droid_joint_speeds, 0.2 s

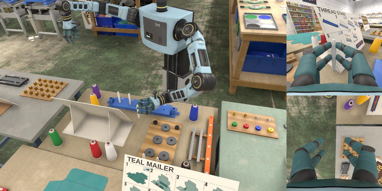R joints 115 80 -98 89 94 -106 -21, 435 -480 410, 0 0 -100, 86 51 0, 49, tips 19 -33 131, 19 33 131, -19 33 131, -19 -33 131. L joints 43 48 -120 105 -74 -79 -138, 410 141 140, 95 -30 0, -30 -95 0, 6, tips 19 10 130, 19 -13 131, -19 -12 130, -19 10 130. Torso joints 829. Base. Camera 939 843 968, -49 -60 -64, -74 67 -7

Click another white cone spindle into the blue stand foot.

[0.00, 0.00, 0.00, 0.00, 0.00, 0.00, 0.00, 0.56, 0.000, 0.000, 0.000, 0.000, 0.000, 0.000, 0.000, 0.000, 0.000, 0.000, 0.000, 0.000, -0.04, -0.14, -0.24, 0.11, -0.35, 0.13, -0.11, 1.00, 0.000, 0.000, 0.000, 0.000, 0.000, 0.000, 0.000, 0.000, 0.000, 0.000, 0.000, 0.000, 0.001, 0.000, 0.000, 0.00]
